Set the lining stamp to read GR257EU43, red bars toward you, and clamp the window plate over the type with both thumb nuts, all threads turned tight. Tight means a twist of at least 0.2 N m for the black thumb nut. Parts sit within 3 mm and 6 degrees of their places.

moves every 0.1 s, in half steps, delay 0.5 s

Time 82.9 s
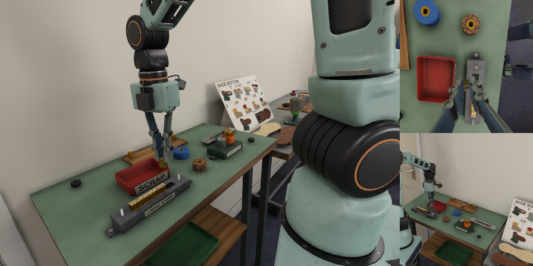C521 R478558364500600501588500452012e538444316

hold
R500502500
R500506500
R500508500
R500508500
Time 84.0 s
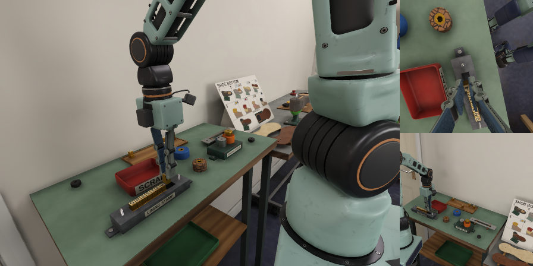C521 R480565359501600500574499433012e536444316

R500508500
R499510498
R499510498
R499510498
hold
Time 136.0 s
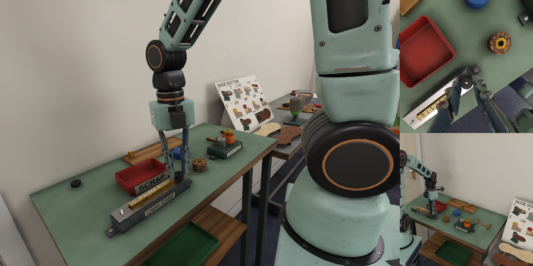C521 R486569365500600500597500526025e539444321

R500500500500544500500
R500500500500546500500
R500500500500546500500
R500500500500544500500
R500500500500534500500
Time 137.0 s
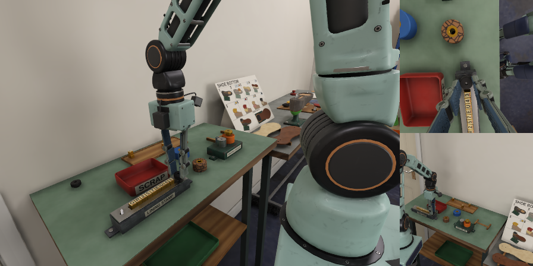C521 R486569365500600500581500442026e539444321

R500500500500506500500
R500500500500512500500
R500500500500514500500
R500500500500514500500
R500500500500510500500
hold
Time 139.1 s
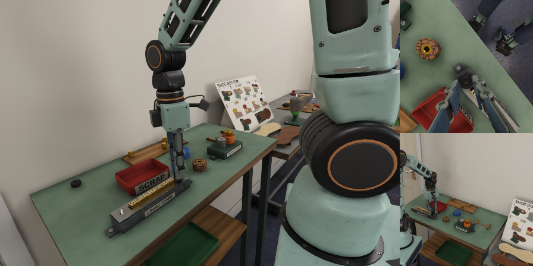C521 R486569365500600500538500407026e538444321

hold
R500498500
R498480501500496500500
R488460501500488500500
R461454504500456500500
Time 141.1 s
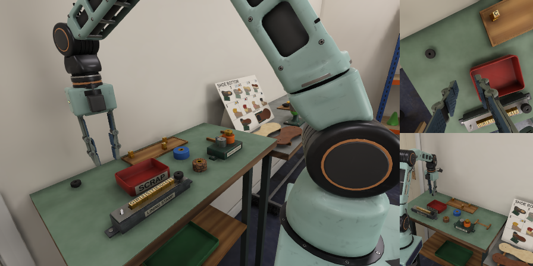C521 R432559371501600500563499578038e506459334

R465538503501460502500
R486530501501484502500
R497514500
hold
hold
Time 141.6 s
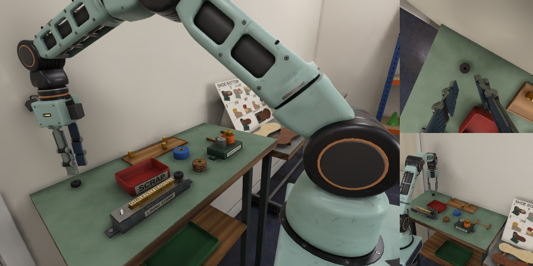C521 R412567373501600500486500599038e491476343

hold
R500510500
R497518500500498500500
R497522500
R499520498
R502514499
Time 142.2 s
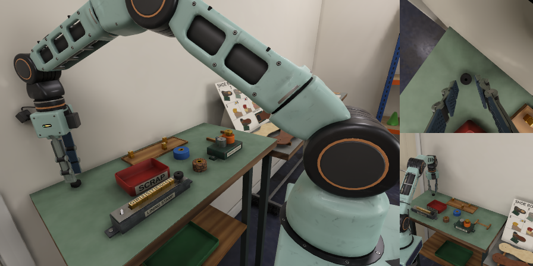C521 R410571373501600500479500598038e489478344

R500508500501500502462
hold
hold
R500500500
hold
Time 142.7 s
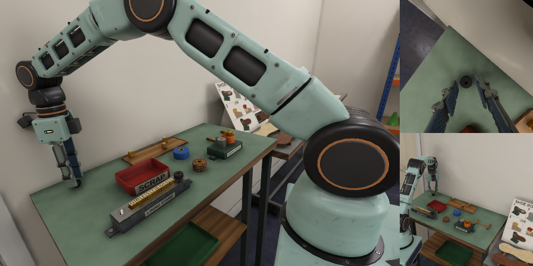C521 R409576373501600500478500597038e488480344

hold
R500496500
R500480500
R502460499
R510442493500488500500
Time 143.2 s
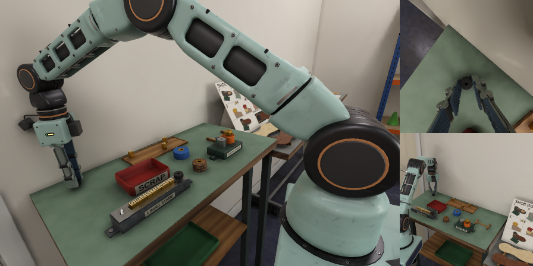C521 R409577373500600501478499597025e488479344

R519434486499470498500
R538440470499440498500
R554452456499414498500
R564462451500402500500
R565474450500400500500
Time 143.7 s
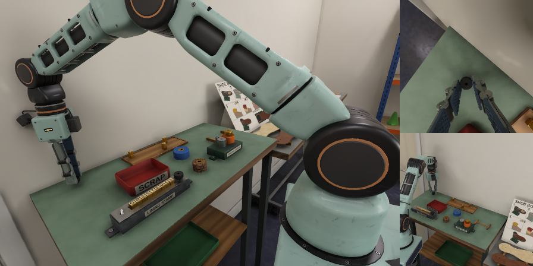C521 R410571373500600501476499597025e491476343

R564484451499402498500
R562486450500400497500
R564490451500398497500
R561496451499400498500
R564500451499400498500
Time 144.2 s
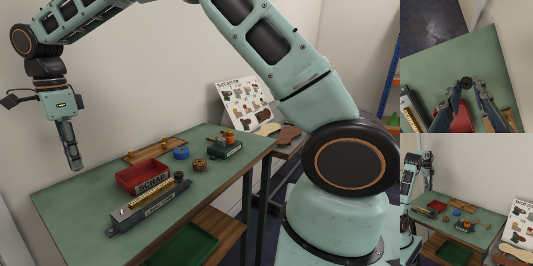C521 R422557363499600501420499559025e506461341

R564502451499402498500
R562508450499402498500
R559514452499406498500
R552522460500418500500
R539530469500434500500
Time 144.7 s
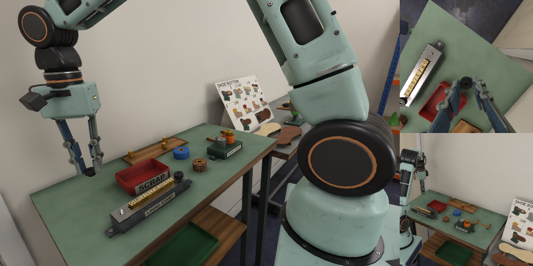C521 R438555350499600501403500477025e519453337

R523530481499460498500
R510526493499482498500
R503516498
hold
hold
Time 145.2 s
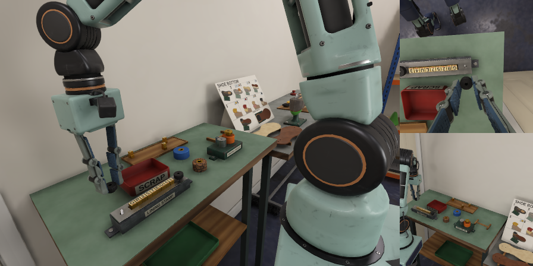C521 R455559336499600501461500408025e533447330

hold
R500502500
R500506500
R498510501
R498510501
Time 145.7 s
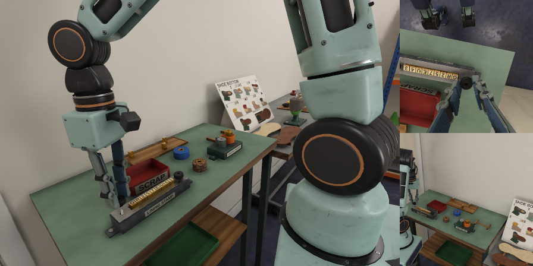C521 R457563334500600500473500404025e532447331

R500510500
R502510499
R500510500
R500510503
R501508502
R500506500
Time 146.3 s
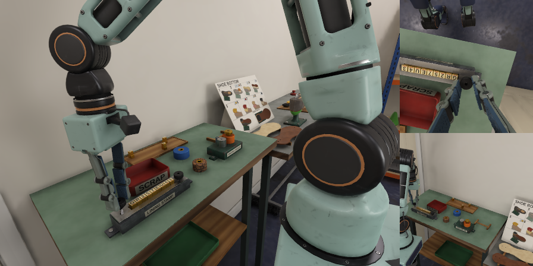C521 R457565334500600500473500404025e531448332

R500504500
hold
hold
R500500500500524500500
R500500500500554500500
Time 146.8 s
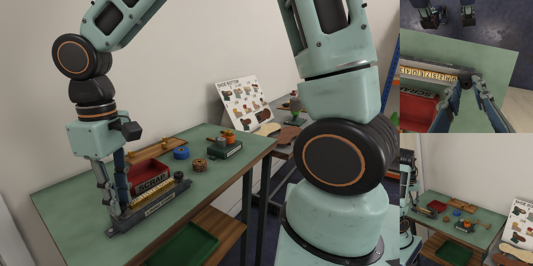C521 R457568334500600500473500404025e530448333

R500500500500582500500
R500500500500604500500
R500500500500614500500
R500500500500618500500
R500500500500616500500
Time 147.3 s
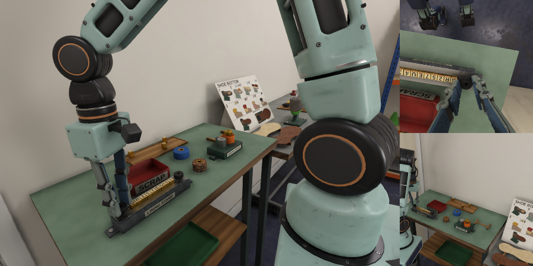C521 R457568334500600500461500408025e529448332

R500500500500616500500
R500500500500618500500
R498500501500618500500
R498500501500618500500
R498500501500620500500
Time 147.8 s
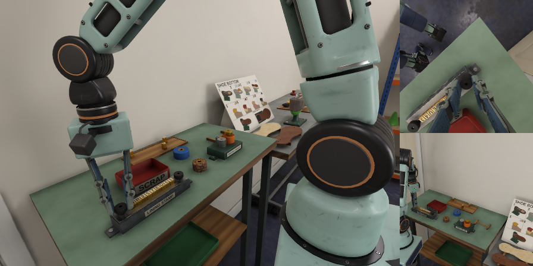C521 R457568334500600500401500484025e529447328

R498500501500618500500
R498500501500616500500
R498500501500618500500
R498500501500618500500
R498500501500616500500
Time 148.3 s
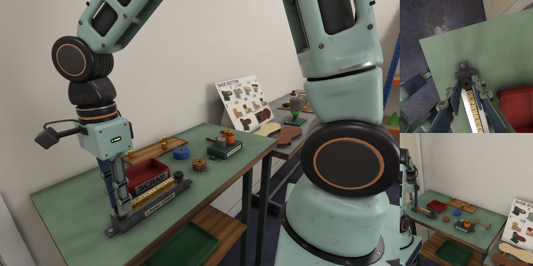C521 R457568334500600501442500582025e528447324

R498500501501618502500
R498500501501616502500
R498502501501618502500
R498500501500620500500
R498500501500616500500
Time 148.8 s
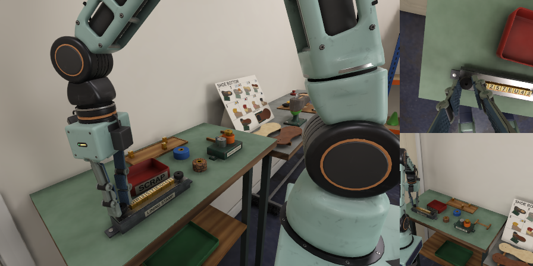C521 R457568334501600500548499588025e527447322

R498500501501618502500
R498500501501618502500
R498500501501616502500
R500502500501612502500
R500500500501592502500
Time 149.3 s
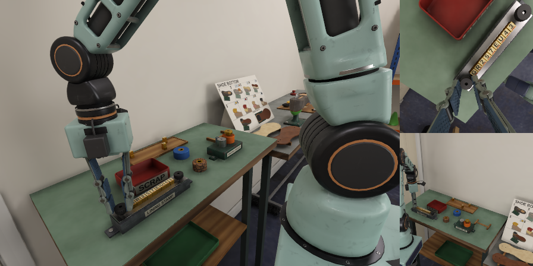C521 R457568334501600500600499496025e527447319

R500500500500564500510
R500500500500512500509
R500500500501460502500
R501500502501418502500
R500500500502394499500
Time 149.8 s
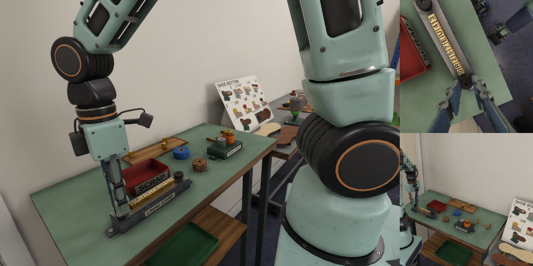C521 R457568334500600500544500410025e527447317

R500500500502386499500
R500500500500382500500
R500500500500382500500
R500500500500382500500
R502500499499382498500
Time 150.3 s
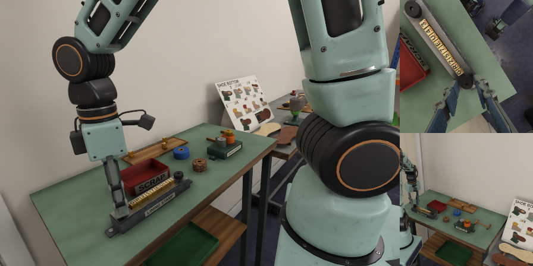C521 R457568334499600500557501418034e527447317

R500500500500382500500
R500502500500380500500
R500500500500382500500
R500500500500384500500
R500500500500384500500
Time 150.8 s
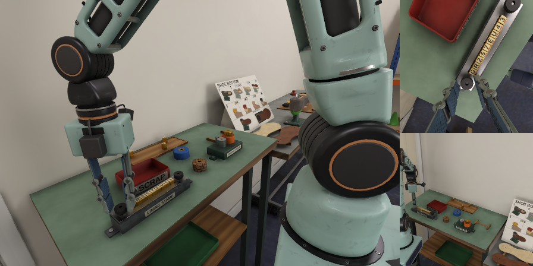C521 R457568334500600500597500525034e527447320

R500500500502380499500
R500500500500382500500
R500500500500384500500
R501500502500382500500
R500500500500382500500
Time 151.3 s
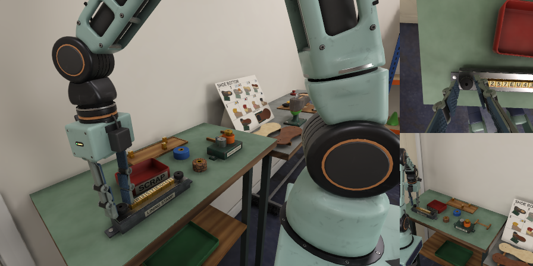C521 R457568334500600500520500598034e528447323

R500500500500380500500
R500500500500382500500
R500500500500382500500e504502519
R500500500500384500500
R500500500500384500500
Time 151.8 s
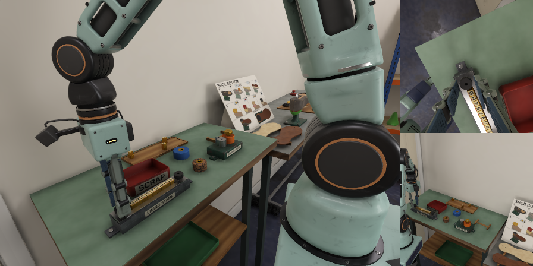C521 R457568334500600500420500560034e528447325

R500500500500382500500
R500500500500386500500
R500500500500406500500
R500500500500434500500
R500500500500466500500
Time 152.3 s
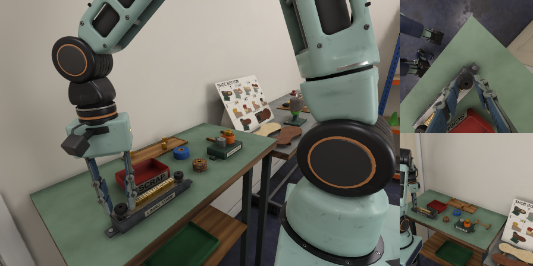C521 R457568334500600500411500454034e529448330

R500500500500490500500
hold
hold
R500500500498524501466
R500500500498554501500
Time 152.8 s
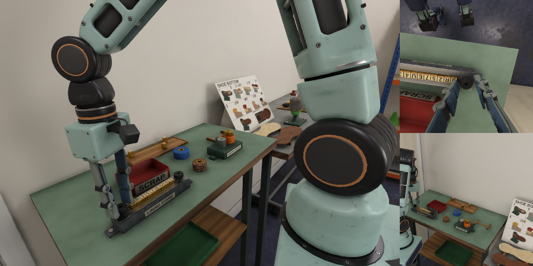C521 R457568334500600501473501404034e529448333

R500500500500584500500
R500502500500606500500
R500502500500618500500
R500502500500620500500
R500502500500618500500
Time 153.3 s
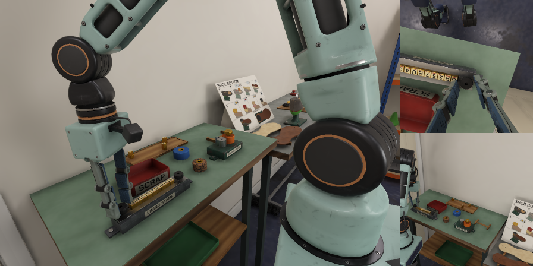C521 R457568334500600500465500406028e529448332

R500502500500618500500
R500502500500616500500
R499502498500620500500
R499502498500618500500
R500502500500618500500
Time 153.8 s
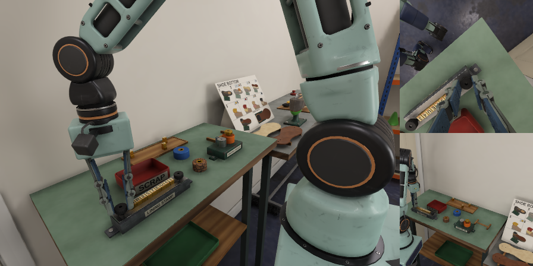C521 R457568334500600500402500481025e529447328

R500502500498618501500
R498502501498618501500
R498502501500618500500
R498502501500616500500
R498502501500618500500
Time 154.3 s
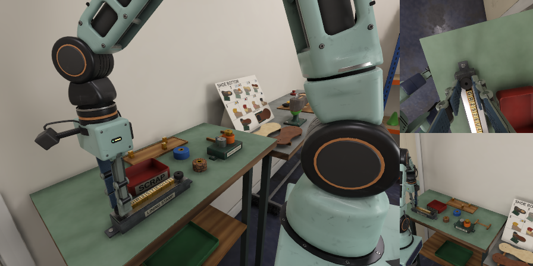C521 R457568334500600501440499580025e528447324

R498502501498620501500
R498502501498620501500
R498502501500616500500
R498502501500618500500
R498502501500620500500
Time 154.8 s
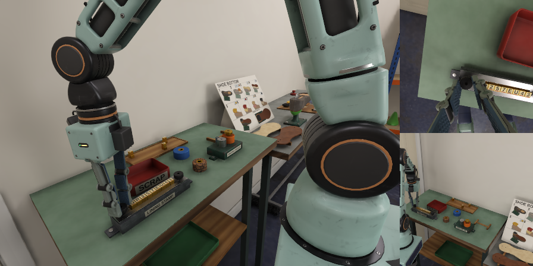C521 R458568334500600501545499589025e527447322

R498502501500620500500
R498502501501616502500
R500502500500618500500
R500502500500614500500
R500502500500594500500
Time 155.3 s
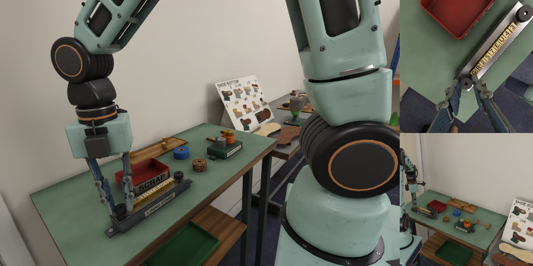C521 R457568334500600500600500509025e527447320

R500500500500564500510
R500500500500512500508
R500500500500460500500
R500500500500418500500
R500498500500394500500
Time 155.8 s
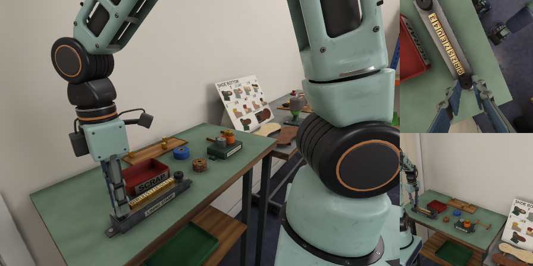C521 R457569334500600500552500415025e526447317

R500498500500386500500
R500500500500380500500
R500500500500380500500
R500500500500384500500
R500500500500382500500
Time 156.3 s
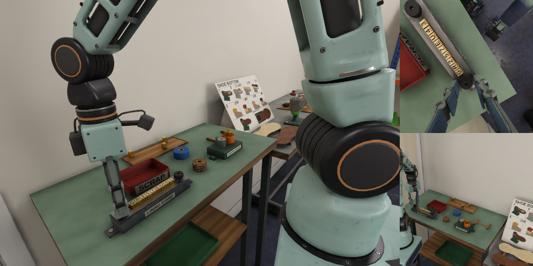C521 R457569334500600500565500424034e527447318

R500500500500382500500
R501500502500382500500
R501500502500382500500
R500500500500382500500
R500502500500382500500
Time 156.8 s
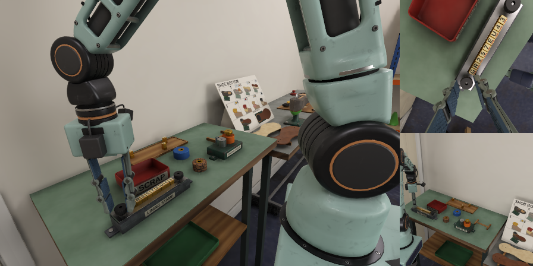C521 R457568334500600500597500525034e527447320

R500502500500380500500
R500500500500380500500
R500500500500382500500
R500500500502384499500
R500500500502380499500
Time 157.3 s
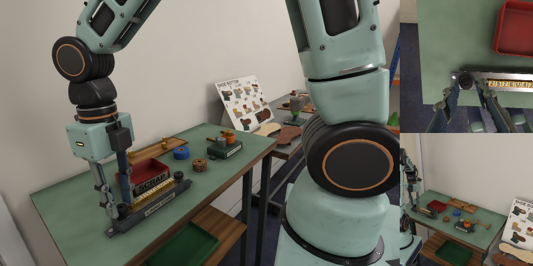C521 R457568334500600500520500598034e528447322

R500500500500382500500e504502519
R500500500500382500500
R500500500500382500500
R499500498500382500500
R500500500500380500500
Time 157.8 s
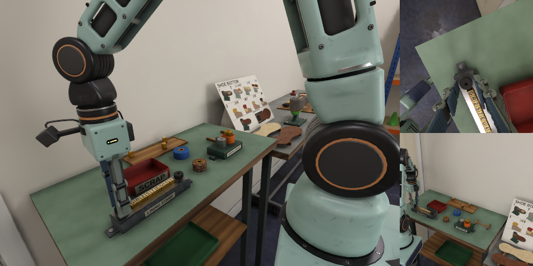C521 R457568334500600501420500560034e528447325

R500500500500382500500
R500500500500388500500
R500500500500406500500
R500500500500434500500
R500500500500464500500
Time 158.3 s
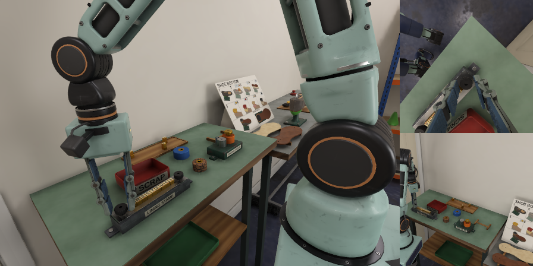C521 R457568334500600501412500453034e529448330

R500500500500488500500
hold
R500500500
R500500500500506500466
R500500500500526500500
